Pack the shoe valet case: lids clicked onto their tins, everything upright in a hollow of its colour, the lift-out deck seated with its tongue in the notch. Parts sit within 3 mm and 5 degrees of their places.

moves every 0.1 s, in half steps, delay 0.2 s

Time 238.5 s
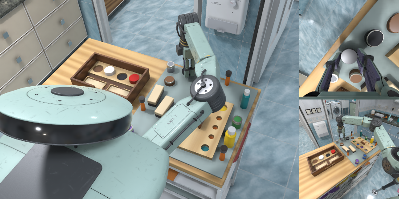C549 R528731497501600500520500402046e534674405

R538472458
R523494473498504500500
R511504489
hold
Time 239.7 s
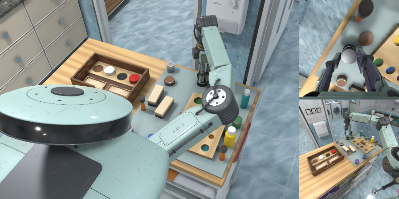C549 R540731486500600500513500401046e540675395

R500516500
R500514500
R500514500
R500514500
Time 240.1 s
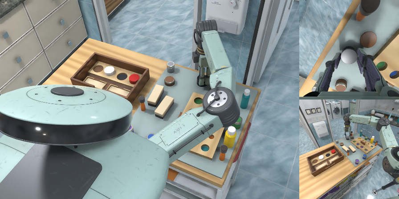C549 R540735486500600500513500401046e541677395

R500514500
R500516500
R500518500
hold
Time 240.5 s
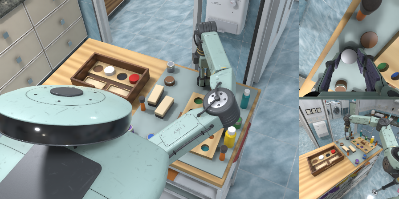C549 R540736486500600500513500401046e541677395

hold
R500500500
R494478503
R466448506
R433426510
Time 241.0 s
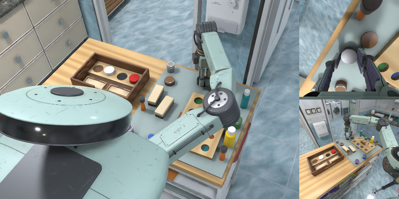C549 R540735486500600500513500401046e541677395

R403436515e481488526
R385454519e478496537
R379474520
R373478520
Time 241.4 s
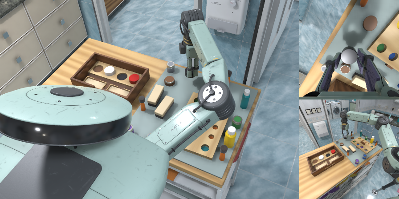C549 R521722489501600500513500401046e536673400

R371482520
R371484520e464508556
R369486521e459516563
R369490521
